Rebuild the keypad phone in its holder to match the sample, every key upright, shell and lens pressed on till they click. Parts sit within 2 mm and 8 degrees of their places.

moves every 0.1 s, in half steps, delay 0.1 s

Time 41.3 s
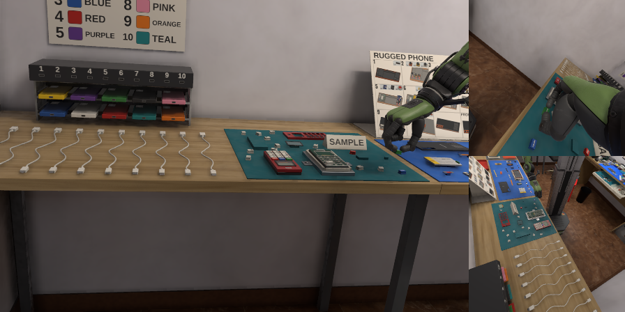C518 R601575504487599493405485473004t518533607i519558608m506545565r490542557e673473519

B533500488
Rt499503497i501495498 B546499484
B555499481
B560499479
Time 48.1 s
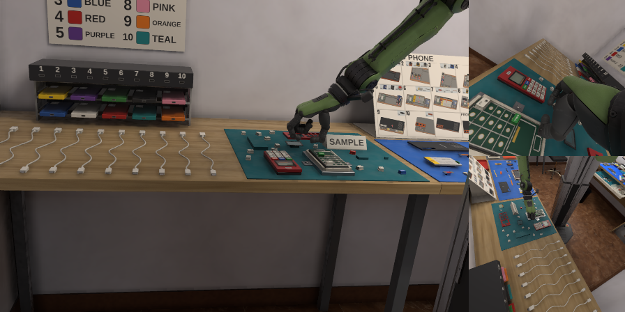C518 R549580530488599502401488499012t517528607i517566608m506543574r490540566e627480525

R457500544502540500500
R459500544502538502500
R463500547502538502500
R465498547502538502500
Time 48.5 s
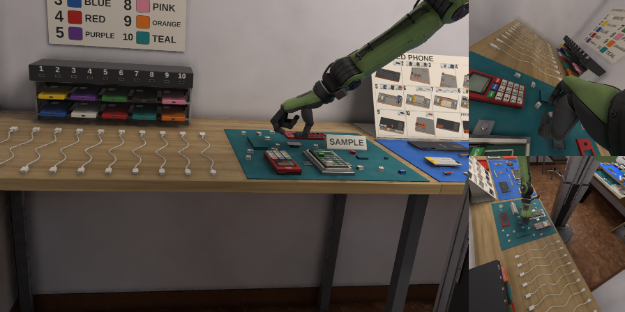C518 R541580540490599506404489527012t517528607i517566608m506543574r490540566e623486523

R465498545502540502500
R465500543502540502500
R467502544502538500500
R469504544502538500500
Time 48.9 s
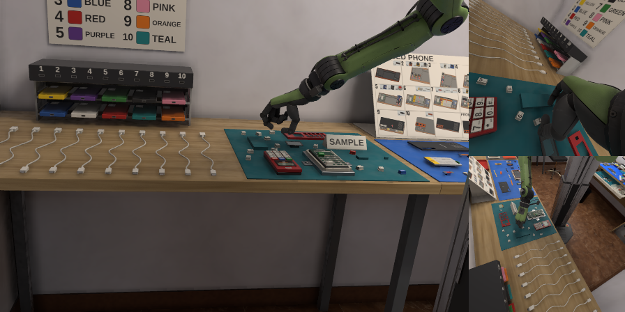C518 R533580551491599510419487557012t517528607i517566608m506543574r490540566e617495520

R469504542500538500500
R469500542500538500500
R467498542500538500500
R467498542498538500500
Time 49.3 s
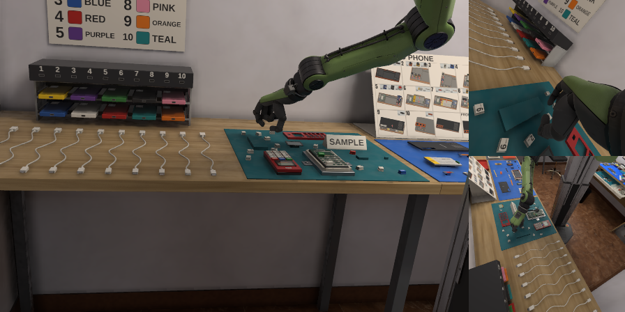C518 R528580558493599512436487575012t517528607i517566608m506543574r490540566e611502517

R469498542498540500500
R469496542496540497500
R472494538494538497500
R472496540494538499500
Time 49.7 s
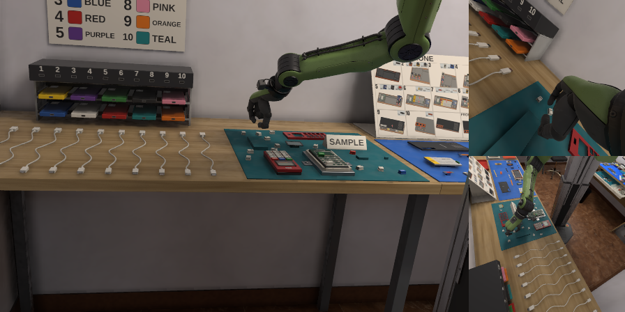C518 R522581567497599511460489591012t517528607i517566608m506543574r490540566e598509514

R471500542492538501500
R474510537492532501500
R482524528490524500500
R492524515494516501500
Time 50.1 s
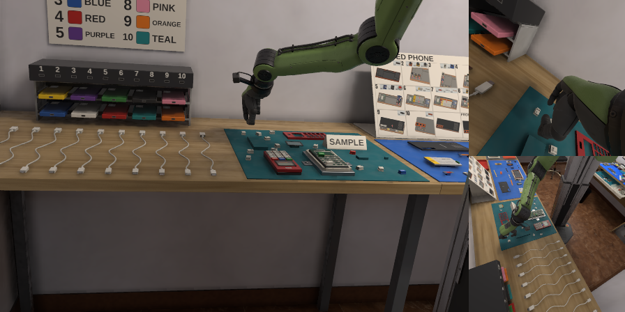C518 R516582574500600505486495599012t517528607i517566608m506543574r490540566e581512514

R499510506
hold
hold
R500500500500500500500
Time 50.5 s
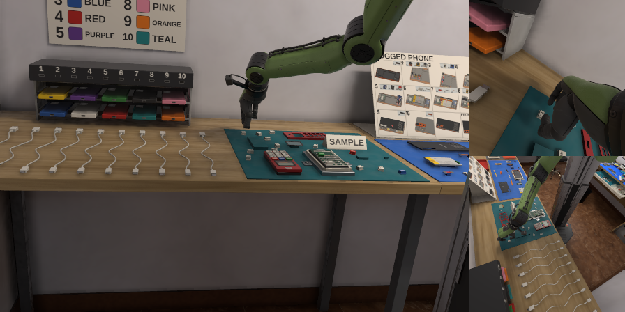C518 R515585576499600501493499600012t517528607i517566608m506543574r490540566e575512513

hold
hold
hold
hold
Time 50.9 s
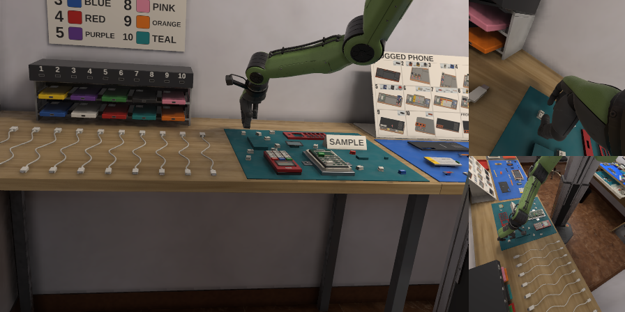C518 R514585576499600501493499600012t517528607i517566608m506543574r490540566e575512513

R500486500502500500500
R500474500504500499500
R500472498
R501480496502500498500
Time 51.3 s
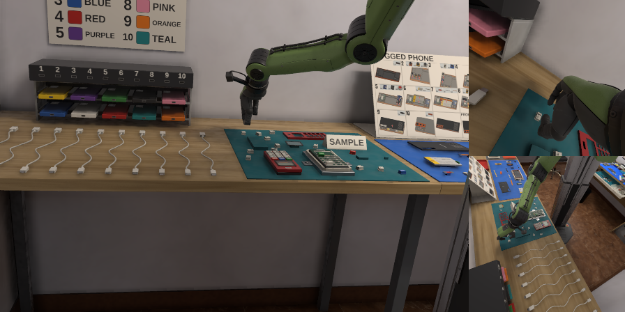C518 R515582576500600503493497600012t517528607i517566608m506543574r490540566e577511514

R500490498
hold
hold
hold
hold
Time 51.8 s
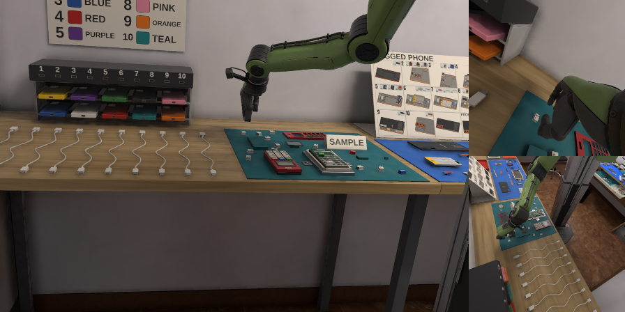C518 R515580576500600504493496600012t517528607i517566608m506543574r490540566e578511514

Rt513506502i499507503m500500506r500500501
Rt535523500i500534510m498510532r500499516
Rt546541489i503559502m497553551r497525548
Rt536554475i508560490m498597529r493577547
Rt508555467i508540483m500598495r493598518
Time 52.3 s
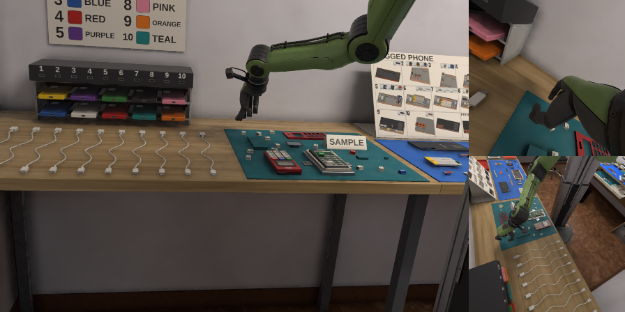C518 R515580576500600504493496600015t551547608i517600618m504554608r490540587e578511514

Rt490540474i507517488r496577487
Rt489521485i503506494m501512492r499533482
Rt494504498i498493507m500493505r500510491
Rt498486509i491463524m499453520r500483510
